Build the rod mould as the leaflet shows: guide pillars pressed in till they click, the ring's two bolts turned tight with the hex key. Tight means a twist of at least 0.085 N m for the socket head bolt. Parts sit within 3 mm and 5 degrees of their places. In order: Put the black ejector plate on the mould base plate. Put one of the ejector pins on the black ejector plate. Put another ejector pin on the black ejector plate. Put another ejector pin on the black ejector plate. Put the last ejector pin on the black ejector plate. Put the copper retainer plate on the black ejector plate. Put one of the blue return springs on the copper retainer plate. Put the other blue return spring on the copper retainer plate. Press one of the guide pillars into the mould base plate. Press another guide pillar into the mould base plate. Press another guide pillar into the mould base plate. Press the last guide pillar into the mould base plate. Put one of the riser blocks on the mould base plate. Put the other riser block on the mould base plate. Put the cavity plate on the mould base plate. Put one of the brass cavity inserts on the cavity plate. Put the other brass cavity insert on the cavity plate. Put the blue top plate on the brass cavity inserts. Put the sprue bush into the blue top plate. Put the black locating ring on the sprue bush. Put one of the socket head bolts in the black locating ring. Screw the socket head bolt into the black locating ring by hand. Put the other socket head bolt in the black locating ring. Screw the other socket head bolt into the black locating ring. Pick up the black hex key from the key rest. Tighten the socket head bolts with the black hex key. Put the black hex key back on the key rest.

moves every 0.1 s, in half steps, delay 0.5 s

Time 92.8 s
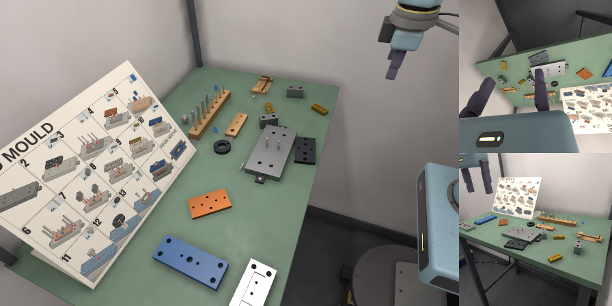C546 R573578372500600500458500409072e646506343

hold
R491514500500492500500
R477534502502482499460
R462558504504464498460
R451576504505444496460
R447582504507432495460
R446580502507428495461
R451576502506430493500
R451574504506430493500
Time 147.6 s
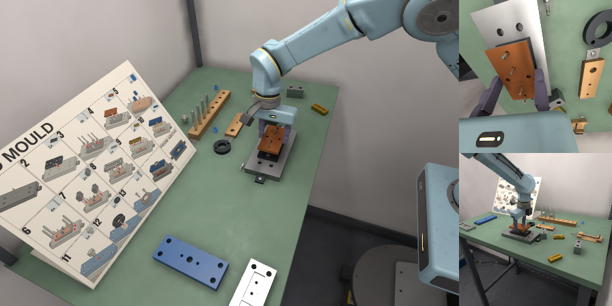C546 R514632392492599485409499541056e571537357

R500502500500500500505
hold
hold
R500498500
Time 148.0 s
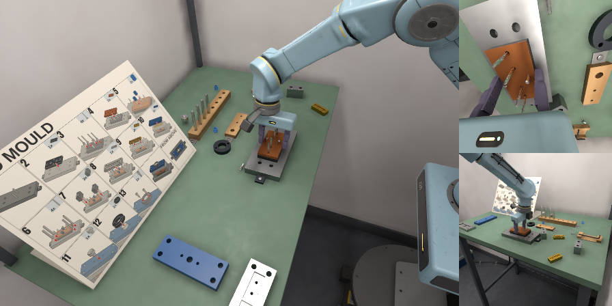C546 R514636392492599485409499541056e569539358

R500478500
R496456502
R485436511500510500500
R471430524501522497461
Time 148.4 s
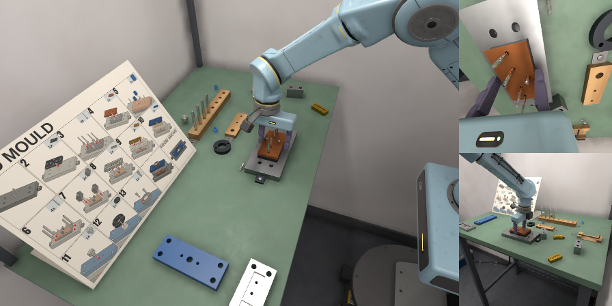C546 R513636392492599485409499541061e569539358

R450448541501540497500
R432478554502554499500
R426496561502562499500
R431502557502562499500
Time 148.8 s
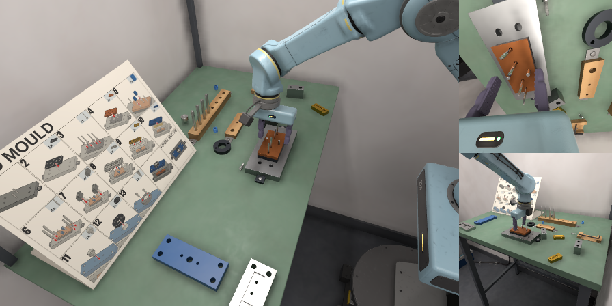C546 R513629393492599485409499542061e571537357

R433508556501562502500
R430518555502564504500
R435538551500562504500
R442558541500554504500
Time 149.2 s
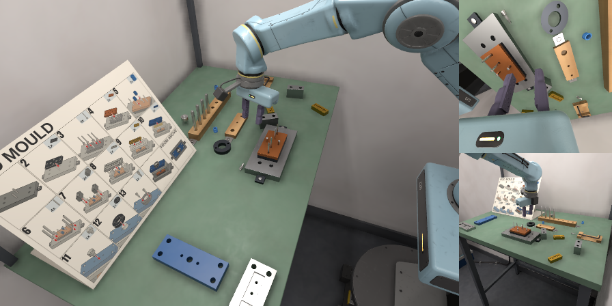C546 R501620402489599489428500570027e567542358

R461564526499536503500
R482558510499518503500
R495536502
R497518499
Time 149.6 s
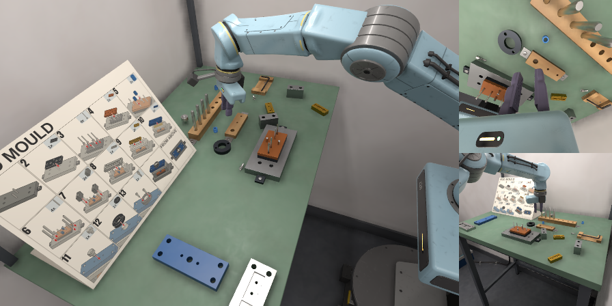C546 R486622414485599496468499595022e557558364

R500508500
hold
hold
hold
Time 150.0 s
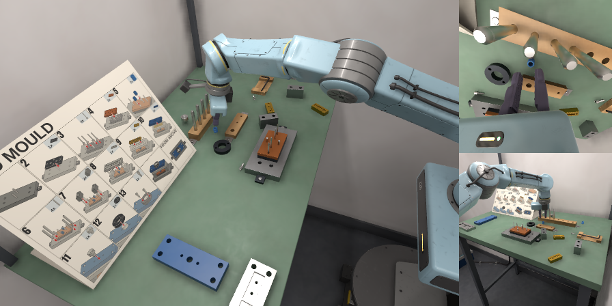C546 R479634419483598499491500600022e551572369

hold
R497516499
R497532497
R497536497
R497526499
R500514500
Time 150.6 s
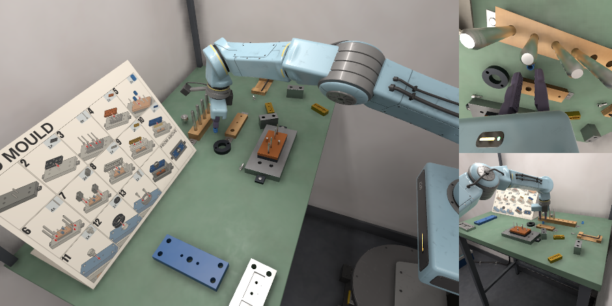C546 R479636419482598499491500600022e551573369

R501504497
hold
hold
R499500503500500500478
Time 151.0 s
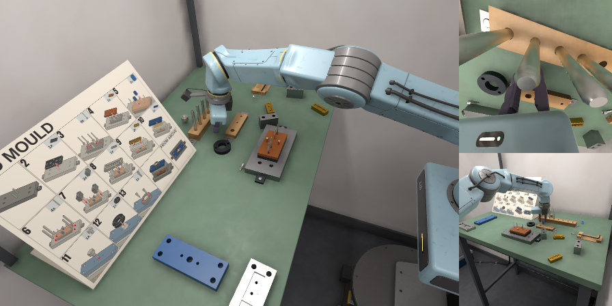C546 R478641418482598499491500600022e550576369

hold
R500500500
hold
hold
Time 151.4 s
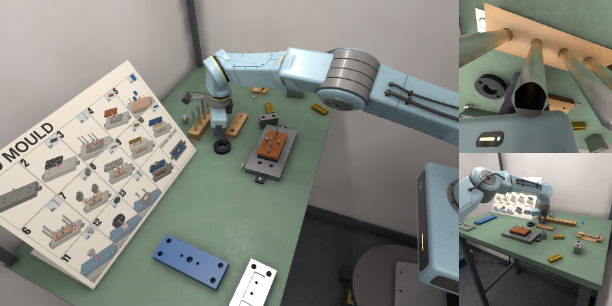C546 R478643418482598499491499600022e550576368

hold
R500478500500498500500
R504454498500494500500
R516430491502480499500
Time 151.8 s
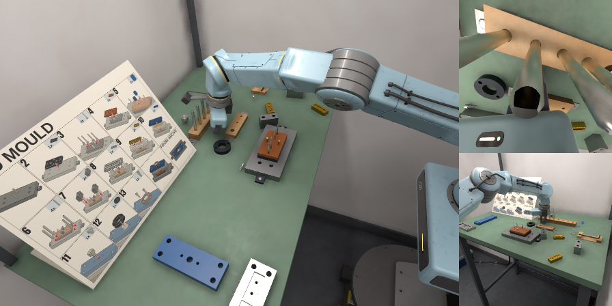C546 R478643418482598499491500600013e550577369

R529420481501466497500
R550426465501454497500
R569446452500448496500e539408454
R580468443500444496500
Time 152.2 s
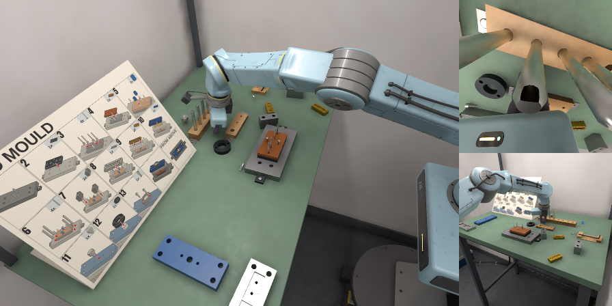C546 R478641418482598499490499600013e550576369

R585486441499442498500
R590496441499444498500
R591500438499444498500
R586506438497448499500
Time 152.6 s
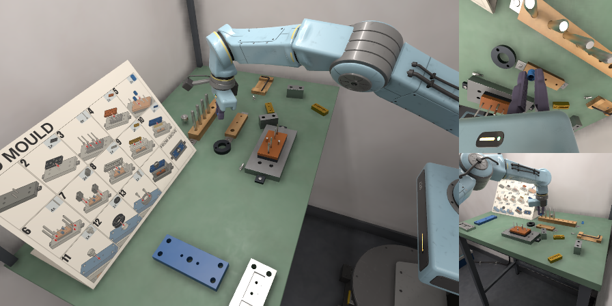C546 R485625414484599496467498594013e555561365

R582514444497456499500
R562524457497468499500
R538532472498480501500
R517526488500490500500
